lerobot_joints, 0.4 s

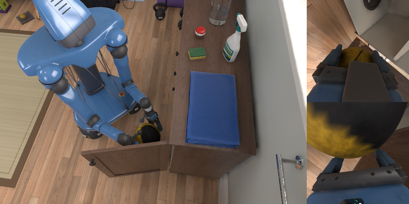R joints -17 22 95 16 -102 96, 567 -2 349, 16 34 -93, 94 24 25, 94. L joints -6 -3 124 -2 -82 102, 529 177 356, 62 -3 -78, 78 14 61, 94. Torso joints 99. Camera 1007 -163 1836, -39 27 -88, 60 80 -3
{"right_j1.pos": -17.0, "right_j2.pos": 22.3, "right_j3.pos": 95.5, "right_j4.pos": 16.4, "right_j5.pos": -101.6, "right_j6.pos": 96.2, "right_grip.pos": 100, "left_j1.pos": -5.7, "left_j2.pos": -2.8, "left_j3.pos": 123.8, "left_j4.pos": -1.6, "left_j5.pos": -82.5, "left_j6.pos": 102.4, "left_grip.pos": 100, "t1.pos": 99.2}

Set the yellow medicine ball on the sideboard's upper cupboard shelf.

{"right_j1.pos": -18.7, "right_j2.pos": 29.2, "right_j3.pos": 98.8, "right_j4.pos": 19.0, "right_j5.pos": -100.1, "right_j6.pos": 93.9, "right_grip.pos": 100, "left_j1.pos": -4.4, "left_j2.pos": 2.0, "left_j3.pos": 131.1, "left_j4.pos": -4.7, "left_j5.pos": -82.7, "left_j6.pos": 104.6, "left_grip.pos": 100, "t1.pos": 99.7}
